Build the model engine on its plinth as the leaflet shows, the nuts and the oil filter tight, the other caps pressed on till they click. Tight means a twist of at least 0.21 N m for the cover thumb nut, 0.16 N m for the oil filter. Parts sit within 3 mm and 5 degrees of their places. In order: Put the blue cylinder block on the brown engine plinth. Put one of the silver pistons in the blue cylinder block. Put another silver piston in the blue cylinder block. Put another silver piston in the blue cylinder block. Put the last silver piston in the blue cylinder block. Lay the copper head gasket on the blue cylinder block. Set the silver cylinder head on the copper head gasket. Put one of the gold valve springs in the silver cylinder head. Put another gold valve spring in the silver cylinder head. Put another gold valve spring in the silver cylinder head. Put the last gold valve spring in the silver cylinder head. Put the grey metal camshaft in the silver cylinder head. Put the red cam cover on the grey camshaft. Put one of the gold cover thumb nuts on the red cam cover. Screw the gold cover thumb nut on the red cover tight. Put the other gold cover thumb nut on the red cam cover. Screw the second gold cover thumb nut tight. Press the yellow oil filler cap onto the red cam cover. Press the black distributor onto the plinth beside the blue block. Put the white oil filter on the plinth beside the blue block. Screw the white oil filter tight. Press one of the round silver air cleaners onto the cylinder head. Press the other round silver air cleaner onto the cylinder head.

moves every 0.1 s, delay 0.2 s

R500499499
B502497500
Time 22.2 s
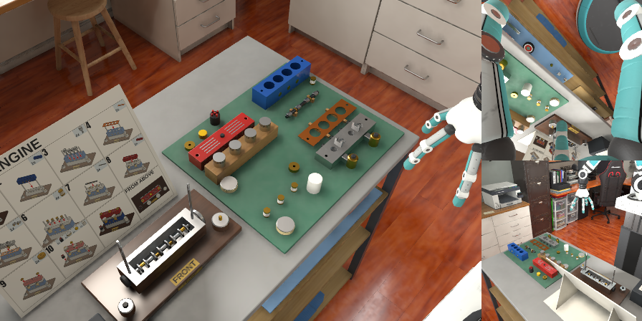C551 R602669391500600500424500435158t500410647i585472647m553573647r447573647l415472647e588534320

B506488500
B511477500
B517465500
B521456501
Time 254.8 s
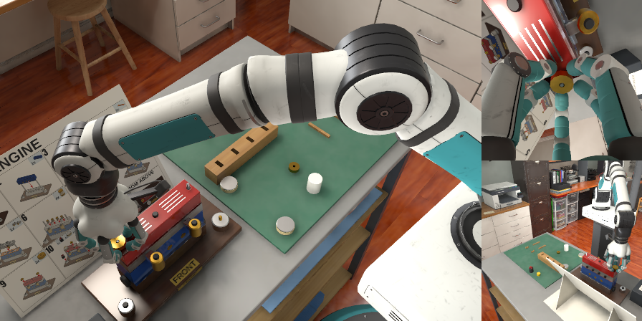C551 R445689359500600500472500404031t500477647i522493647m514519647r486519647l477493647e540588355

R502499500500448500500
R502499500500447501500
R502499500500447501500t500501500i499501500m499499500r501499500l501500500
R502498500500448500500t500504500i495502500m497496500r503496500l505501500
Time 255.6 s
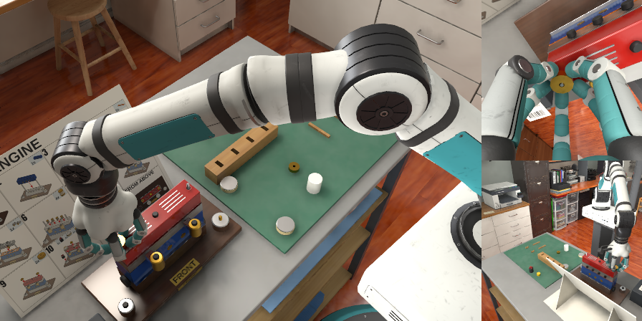C551 R445689359500600500590500457024t500481647i519495648m512517648r488516648l481493648e540588355

Ri494501496m496494496r504496496l506503496
Ri495501497m497495497r503497497l505503497
R501498500500510501500t500502499r503498498
R501498500500530501500l504504497
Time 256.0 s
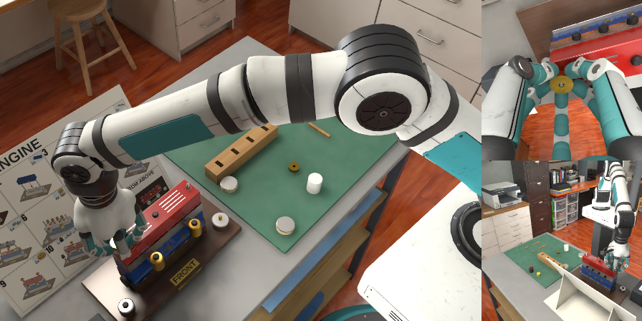C551 R445689359500600500593500462023t500480646i518495647m511516647r488515646l481493647e540588355

R502498500500546500500i495501498r503497498
R502498500500552500500
R501498500500552500500t500503499m495495497r502495498l506502498
R501498499500552500500t500504498i494503497m494495496l507501497
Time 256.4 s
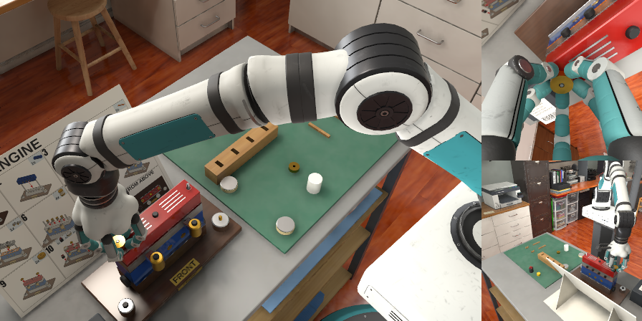C551 R445689359500600500556500417023t500480646i518494647m512516647r489516646l481494646e540588355

R502498500500552500500
R502498500500552500500
R501498500500553500500
R501498500500553500500
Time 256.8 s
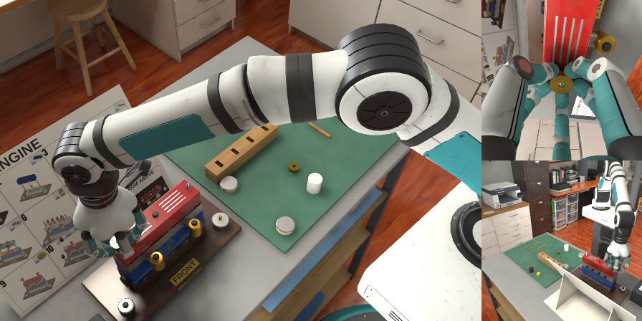C551 R445689359500600500472500404023t500481646i518494647m512516647r489516647l481494647e540588355

R501498500500552500500
R501498500500552500500
R501498500500552501500
R502498500500552501500
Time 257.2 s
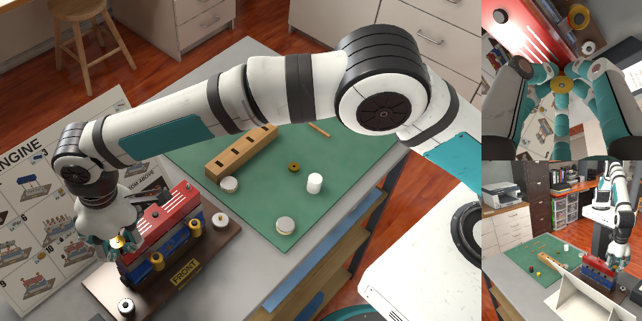C551 R445689359500600500418500443023t500481646i518494647m512516647r489516647l482493647e540588355

R502498500500552500500
R501498500500552500500
R501498500500552500500
R502498500500552500500
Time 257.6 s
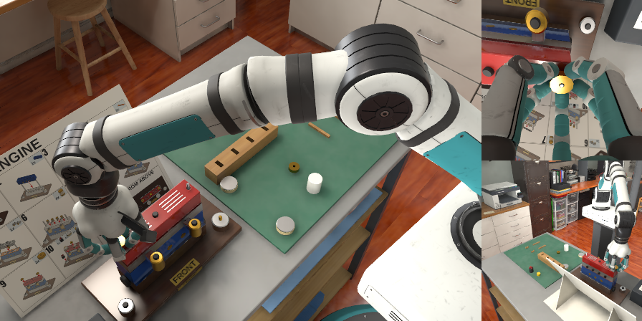C551 R445689359500600500402500517023t500480646i518494647m512516647r489516647l481493647e540588355

R502498500500552500500
R502498500500552501500
R502498500500553501500
R502498500500553500500
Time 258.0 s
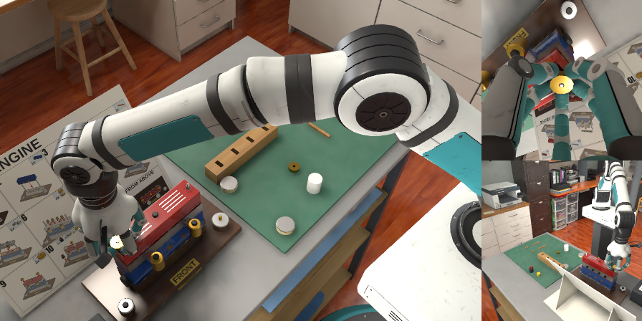C551 R445689359500600500442500582023t500481646i518494647m512516647r489516647l481493647e540588355

R502498500500552500500
R502498500500552500500
R502498500500552501500
R502498500500552501500t500502499i496502498m496497498r502496498l504502498
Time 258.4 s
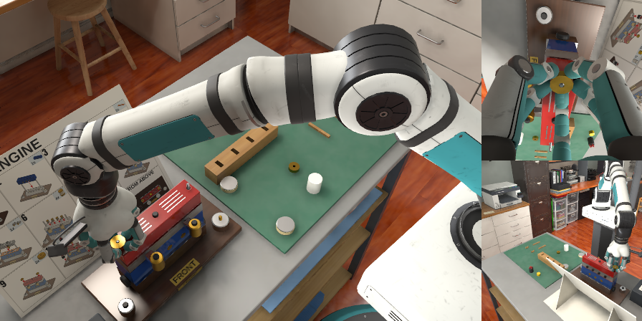C551 R445689359500600500526500596023t500481646i518494647m512516647r489516647l481493647e540588355

R502498500500552500500t500501500i499501500m499499500r501499500l501501500
R502498500500549500500t500499500i501500500m500501500r500501500l499500500
R502498500500517500500r499501500
R502498500500476500500t500499499i501500499m500501499l499499499
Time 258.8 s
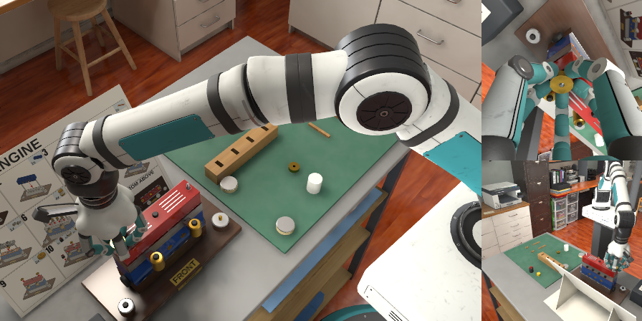C551 R445689359500600500582500557025t500479647i519494647m513517647r489517647l480493647e540588355

R501499500500454500500m501501500r499501500
R501499499500448500500t500498500i502499500m502502500r499502500l498499500
R502499499500448500500
R502498500500448500500l499500500
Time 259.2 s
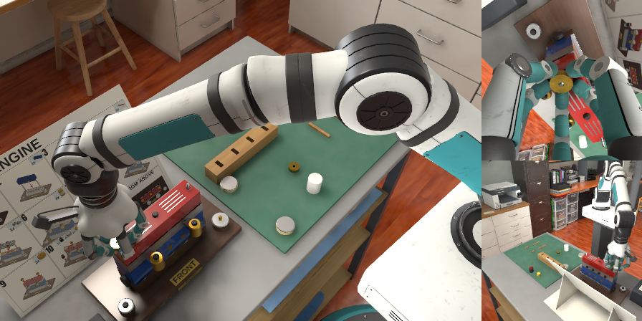C551 R445689359500600500539500592028t500478646i520494646m513518647r487518647l479492646e540588355

R502498500500448500500i501499500r499501500
R501499500500448500500
R501500500500448500500
R501499500500448500500
